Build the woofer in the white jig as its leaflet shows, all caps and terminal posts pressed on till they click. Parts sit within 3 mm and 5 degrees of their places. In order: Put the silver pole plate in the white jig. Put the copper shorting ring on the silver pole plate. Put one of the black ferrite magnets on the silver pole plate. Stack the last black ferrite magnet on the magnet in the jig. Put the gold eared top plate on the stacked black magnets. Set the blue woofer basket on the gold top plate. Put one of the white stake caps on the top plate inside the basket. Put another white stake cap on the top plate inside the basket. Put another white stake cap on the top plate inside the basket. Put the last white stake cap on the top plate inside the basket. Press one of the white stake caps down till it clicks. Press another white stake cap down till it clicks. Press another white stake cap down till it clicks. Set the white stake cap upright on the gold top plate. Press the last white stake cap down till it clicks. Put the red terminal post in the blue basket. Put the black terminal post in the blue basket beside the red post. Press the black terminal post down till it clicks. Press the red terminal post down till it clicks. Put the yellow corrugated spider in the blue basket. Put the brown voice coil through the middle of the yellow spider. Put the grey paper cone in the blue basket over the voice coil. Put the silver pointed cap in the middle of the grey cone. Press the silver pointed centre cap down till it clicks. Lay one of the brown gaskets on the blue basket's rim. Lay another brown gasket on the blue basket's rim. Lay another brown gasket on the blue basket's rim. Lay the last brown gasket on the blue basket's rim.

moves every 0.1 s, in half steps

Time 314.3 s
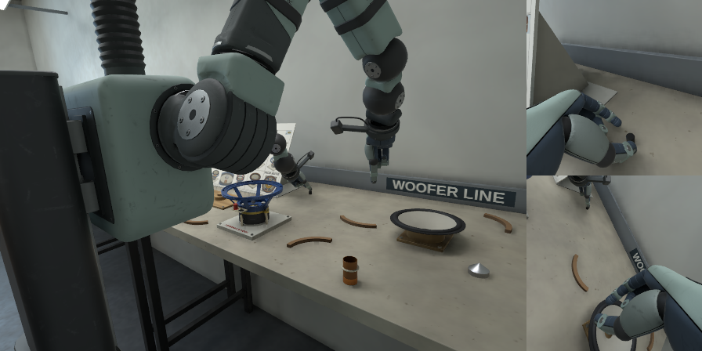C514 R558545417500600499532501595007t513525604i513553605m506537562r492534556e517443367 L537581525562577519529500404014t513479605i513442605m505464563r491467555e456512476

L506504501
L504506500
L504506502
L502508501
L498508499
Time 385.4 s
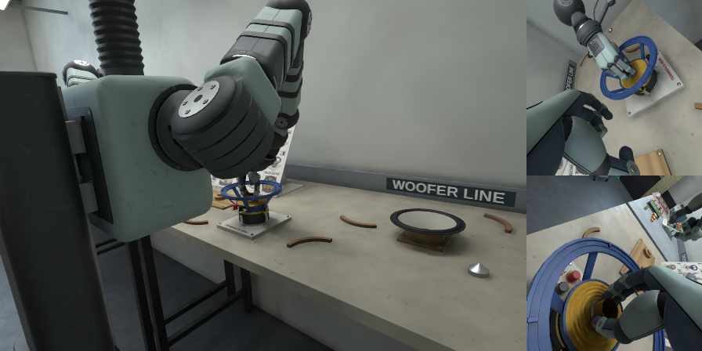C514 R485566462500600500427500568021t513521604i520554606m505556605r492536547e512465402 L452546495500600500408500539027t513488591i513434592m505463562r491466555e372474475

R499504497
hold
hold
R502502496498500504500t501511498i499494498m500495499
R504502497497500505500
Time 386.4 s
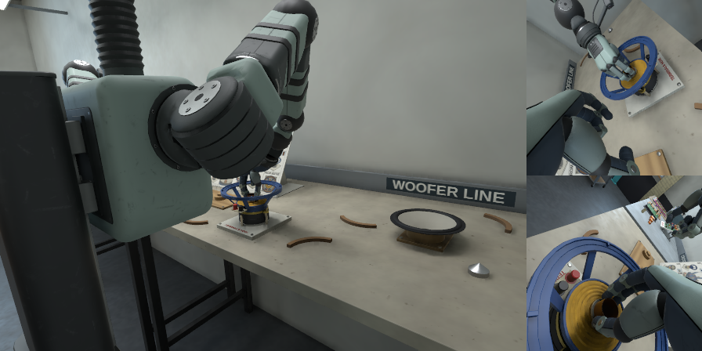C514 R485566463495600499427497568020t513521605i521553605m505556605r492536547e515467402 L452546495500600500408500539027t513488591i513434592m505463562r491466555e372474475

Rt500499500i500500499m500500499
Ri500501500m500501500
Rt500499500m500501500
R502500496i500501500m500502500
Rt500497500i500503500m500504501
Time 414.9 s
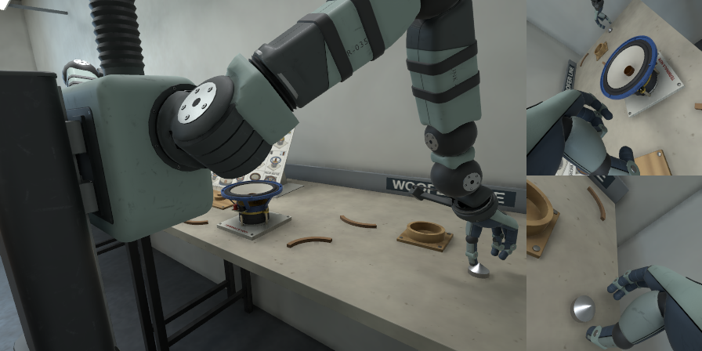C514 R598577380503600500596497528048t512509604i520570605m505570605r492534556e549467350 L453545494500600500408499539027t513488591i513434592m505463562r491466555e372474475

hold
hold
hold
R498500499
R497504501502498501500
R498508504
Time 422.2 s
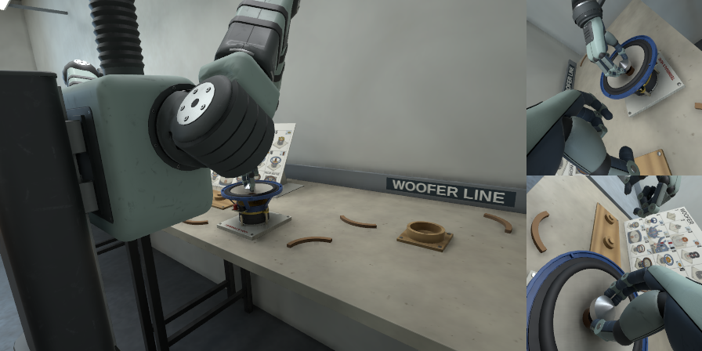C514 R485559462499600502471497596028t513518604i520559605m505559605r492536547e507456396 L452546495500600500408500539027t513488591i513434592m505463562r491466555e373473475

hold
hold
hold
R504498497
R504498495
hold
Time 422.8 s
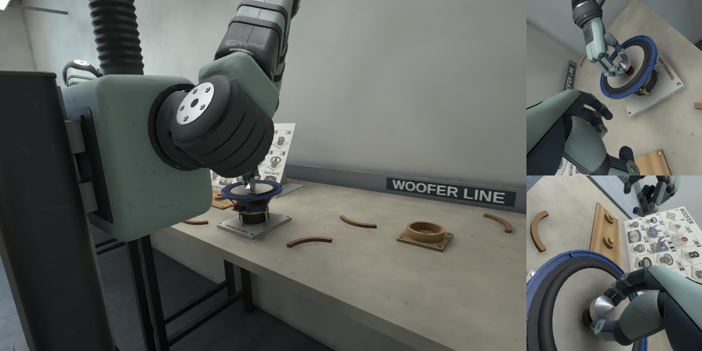C514 R485559462499600502471497596028t513518604i520559605m505559605r492536547e508456396 L452546495500600500408500539027t513488591i513434592m505463562r491466555e372474475

hold
R499498497
hold
R501502498
R503508499
R503510499500502500500
R503510499
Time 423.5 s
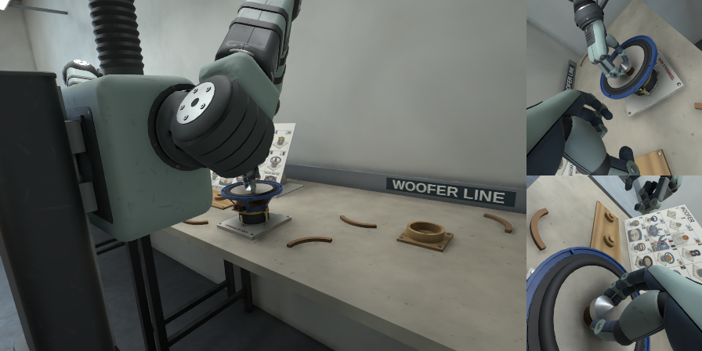C514 R486560463499600502472497596028t513518604i520559605m505559605r492536547e508457397 L452546495500600500408500539027t513488591i513434592m505463562r491466555e372474475

R503508499
hold
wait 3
R500500496501500498500
R500502496
R499504497
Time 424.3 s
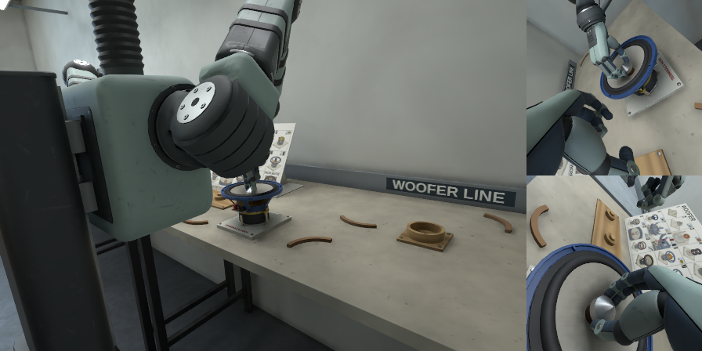C514 R486562463500600502472498596028t513518604i520559605m505559605r492536547e508457398 L452546495500600500408500539027t513488591i513434592m505463562r491466555e372474475

R499506497
R501506498
R502508496
R500498496
hold
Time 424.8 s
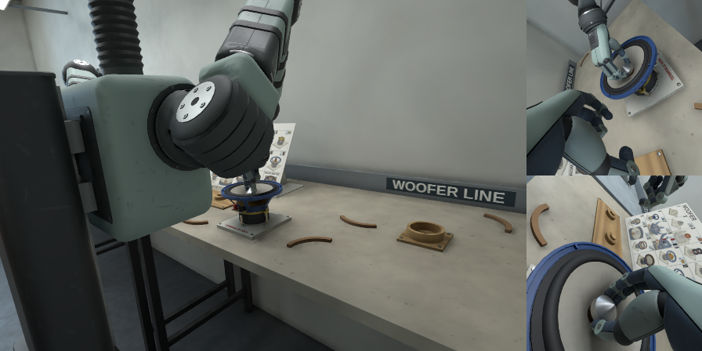C514 R486562463500600503472498596028t512518604i520559605m505558605r492536547e508458398 L452546495500600500408500539027t513488591i513434592m505463562r491466555e373474475

hold
hold
hold
hold
hold
R501500498500502500500
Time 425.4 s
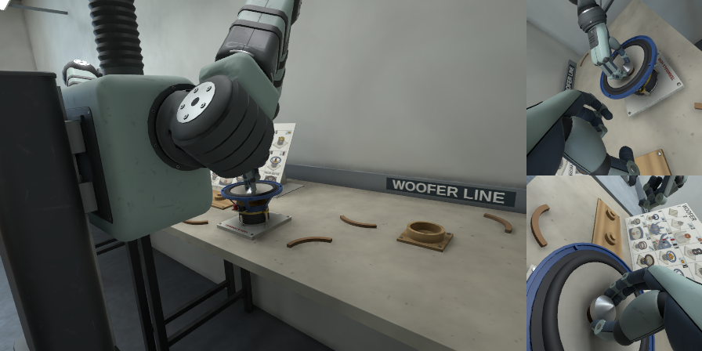C514 R486562463500600502472498596028t512518604i520559605m505558605r492536547e508458398 L452546495500600500408500539027t513488591i513434592m505463562r491466555e373473475

R501502498
R502504496500502500500
R502506496
R502506496
R501498498
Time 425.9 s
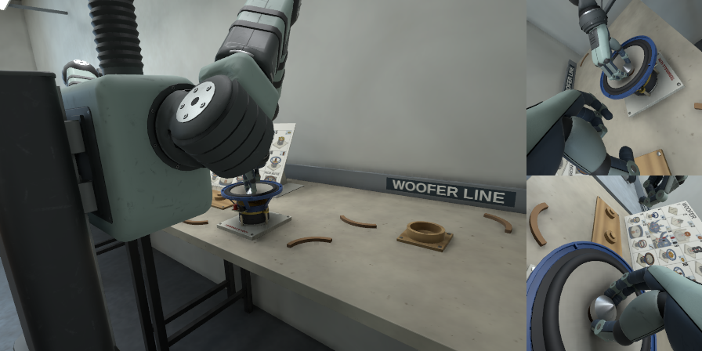C514 R486563463500600502473498596028t512518604i520559605m505558605r492536547e508458399 L452546494500600500408500539027t513488591i513434592m505463562r491466555e373474475

hold
R499496497
hold
hold
hold
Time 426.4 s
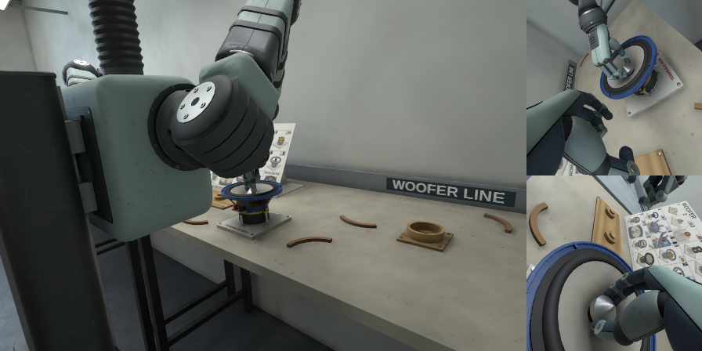C514 R486563463500600502473498596028t512518604i520559605m505558605r492536547e508458398 L452546495500600500408500539027t513488591i513434592m505463562r491466555e372473475

Ri500496499
Rt500504500i500498500m500498500
R502498496t500499500i499500500m500501500
Ri500501500
Ri500501500
R499498497t500499500i500501500m500501500
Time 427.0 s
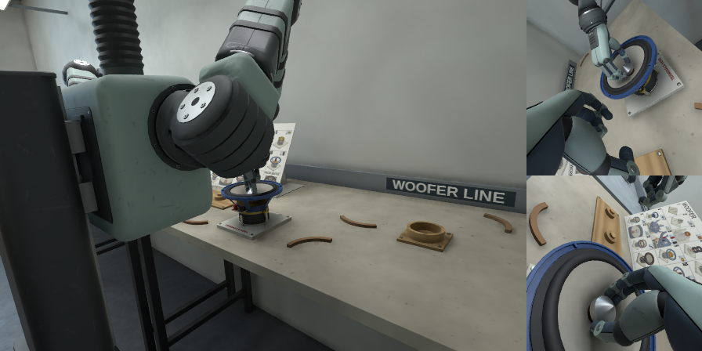C514 R486563463500600502473498596031t512516605i520560605m505560605r492536547e508458398 L452546495500600500408500539027t513488591i513434592m505463562r491466555e372474475

Ri500502500m500502500
Rt500495500i500504500m500504500
Rt500497500i500504500m500505500r500500501
Ri500503500r500499504
Ri500502500r500499504
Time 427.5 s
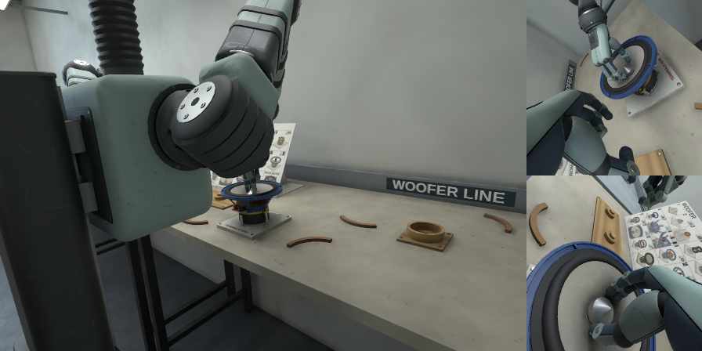C514 R486563463500600502473498596039t512512605i520564605m505565605r492535549e508458398 L452546495500600500408500539027t513488591i513434592m505463562r491466555e372474475

Rr500499505
Rt501501500r500499504
Rr500499504
hold
R502492496
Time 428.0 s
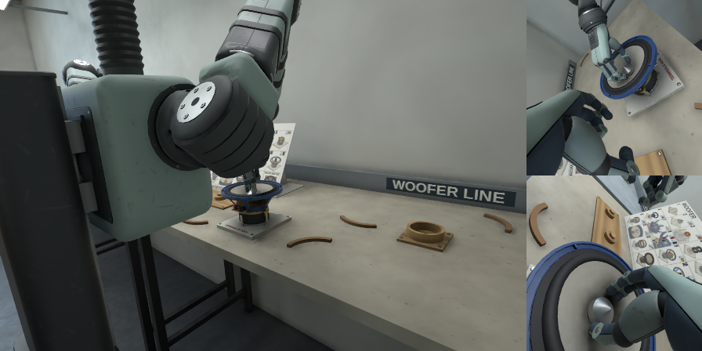C514 R486563463500600502473498596039t513513605i520565605m505565606r492534555e508458398 L452546495500600500408500539027t513488591i513434592m505463562r491466555e372474475

R502484496498500499500m500499500
R500478496497500501500t500504500i500496500m500496500
R500476496497500501500t500505500i500495500m500495500
R500482496t500505500i500495500m500494500
R500490496498500499500t500505500i500495500m500494500
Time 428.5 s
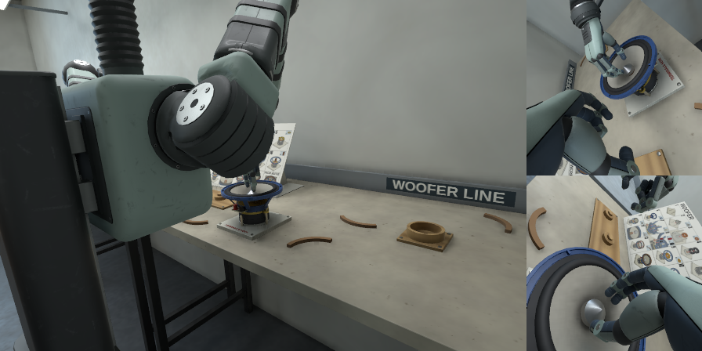C514 R486558462500600500473500596031t513517605i520561605m505560606r492534555e507455396 L452546495500600500408500539027t513488591i513434592m505463562r491466555e372473475

R500498496t500504500i500495500m500494500
R501500498t500504500i500495500m500494500
Rt500505500i500495500m500494500
R499502497t500505500i500495500m500494500
Rt500505500i500495500m500494500
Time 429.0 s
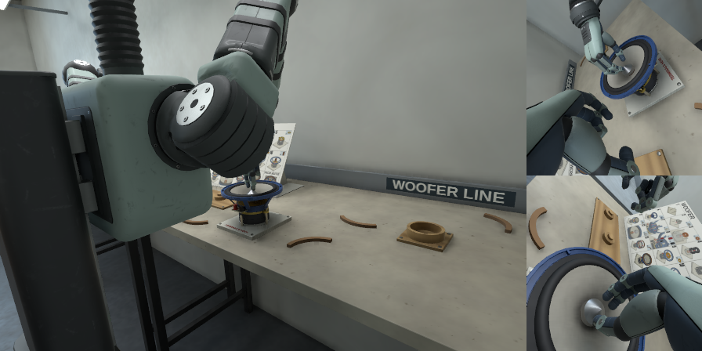C514 R486558462500600500473500596016t513524605i520554605m505551606r492534555e507455396 L452546495500600500408500539027t513488591i513434592m505463562r491466555e373474475

R499504497t499505500i500495500
R501504498t499505500i500495500
R502504496t500502500i500499500
Rt501505499i500497499m500498499r500500499
R499500497t500502500i500499500m500500499r500501500
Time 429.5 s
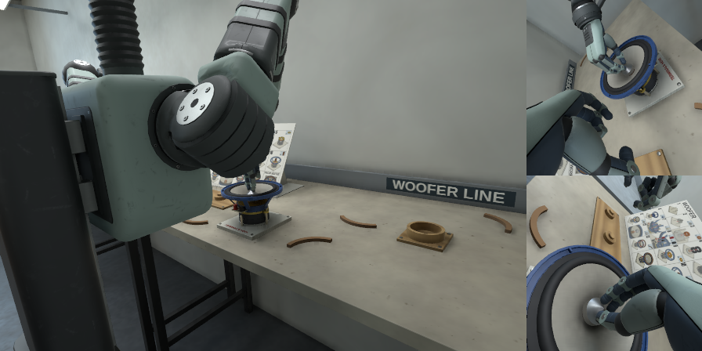C514 R486559462500600500473500596006t513529605i520548605m505547605r492534555e507456396 L452546495500600500408500539027t513488591i513434592m505463562r491466555e373474475

Rm500501500r500500501
Rr500500501
hold
R500502496
R500506496
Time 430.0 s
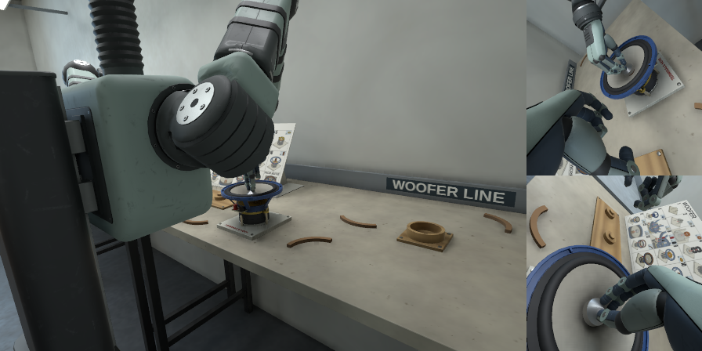C514 R486560462500600500473500596004t513531605i520548606m505548605r492534556e507456396 L452546495500600500408500539027t513488591i513434592m505463562r491466555e372474475

R500510496
R500510496
R500514496500500500500
R500518496t500501500
R501522494
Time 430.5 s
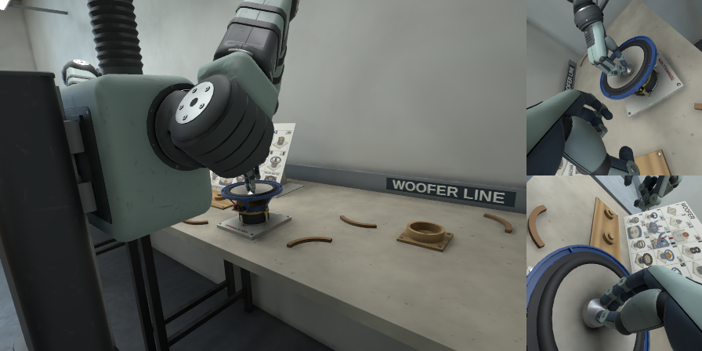C514 R486560463500600501473499596005t512530605i520547606m505547604r492534556e507457397 L452545494500600500408500539027t513488591i513434592m505463562r491466555e373473475

R501526494t500502499e514520513
R501526494t500503499m500501502e516520512
hold
hold
R502504492t500505499
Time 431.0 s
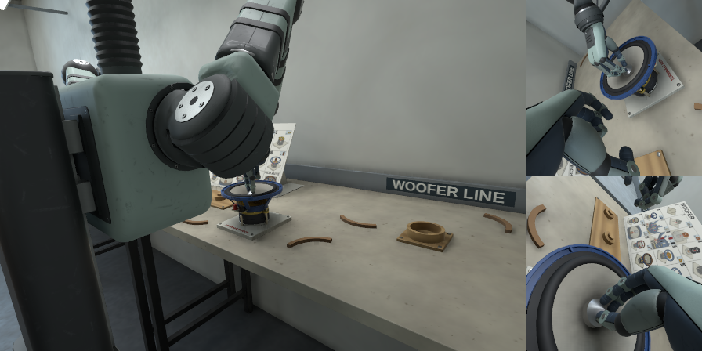C514 R486561463500600502473498596006t512529605i520547606m505547604r492534556e509458398 L452545494500600500408500539027t513488591i513434592m505463562r491466555e373473475

R503478490t500502499i500503500m501505503
R511452492498506499500t500497500i500506500m501508502
R525434490500512500500t500491500i500509500m500509500
R546448482502522501500m500506499
R568476479502532501500m500502499
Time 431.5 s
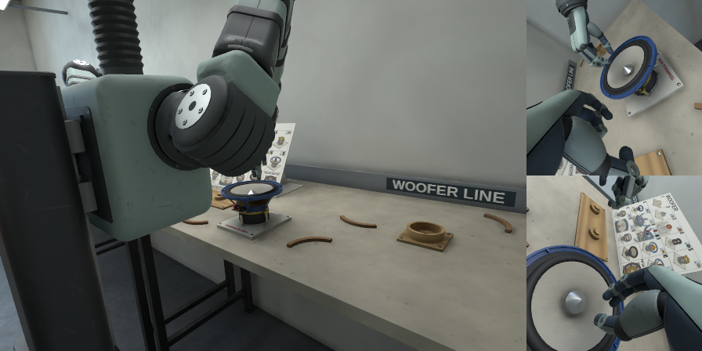C514 R493550461500600501485499599020t512524604i520556606m506557606r492534556e509450389 L452545494500600500408500539027t513488591i513434592m505463562r491466555e372473475

R580500481500536500500t500497500m500500499
R586512483500538500500
R584520483499538502500
R580524481500538500500
R581526479500538500500
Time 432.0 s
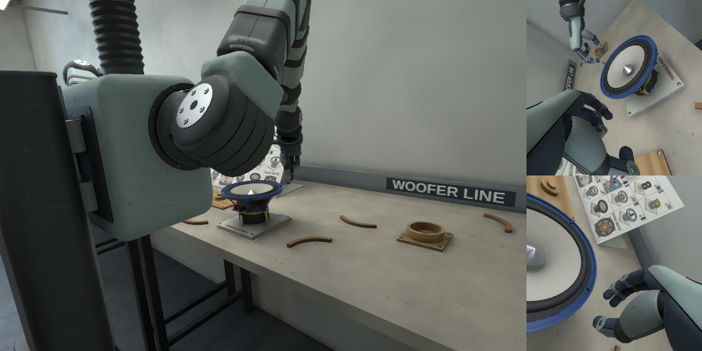C514 R515554457500600500519500598022t512522604i520557606m506557605r492534556e514451387 L452546495500600500408500539027t513488591i513434592m505463562r491466555e373473475

R581530479500538500500
R582532482500538500500
R582536482501538498500
R582538482501538498500
R580542481500536500500
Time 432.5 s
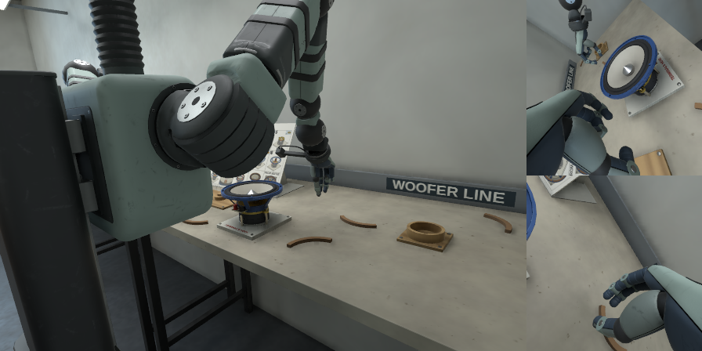C514 R537564453500600500551500586022t512522604i520557606m506557605r492534556e520457390 L452546495500600500408500539027t513488591i513434592m505463562r491466555e372473475

R578544480500536500500
R576546481500536500500
R566546483500530500500
R555544487501526498500
R540540490501518498500
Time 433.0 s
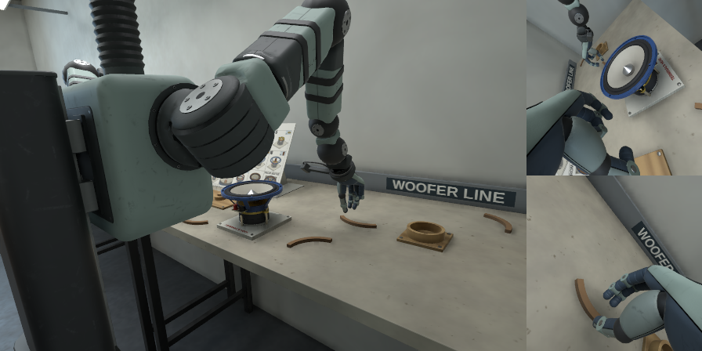C514 R554576449500600500573500568022t512522604i520557606m506557605r492534556e527467394 L452546495500600500408500539027t513488591i513434592m505463562r491466555e372473475

R526534492500512500500
R512520494
hold
hold
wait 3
R501502498
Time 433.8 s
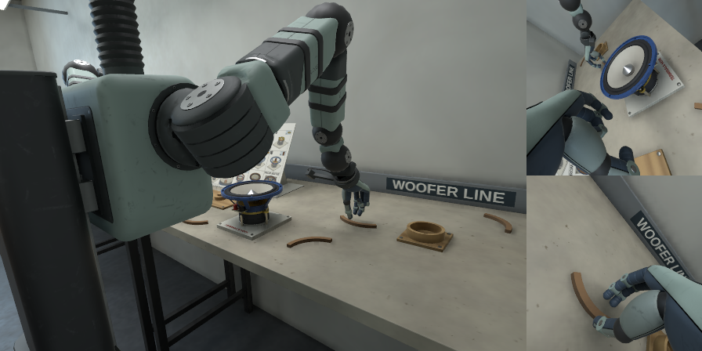C514 R556580449500600500575500566022t512522604i520557606m506557605r492534556e529471396 L452546495500600500408500539027t513488591i513434592m505463562r491466555e372474475

R501506498501498498500
R499510497
R499510497
R501510498
R501510498
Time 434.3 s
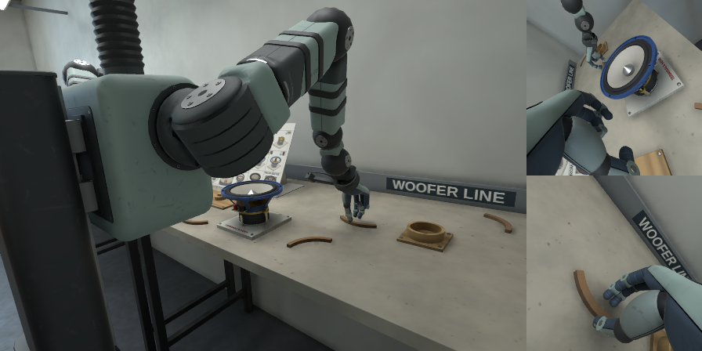C514 R556582449500600500575500567022t512522604i520557606m506557605r492534556e529473397 L452546495500600500408500539027t513488591i513434592m505463562r491466555e372473475

R499510497500498500500
R499508497
R500506496
R502506496
R502506496
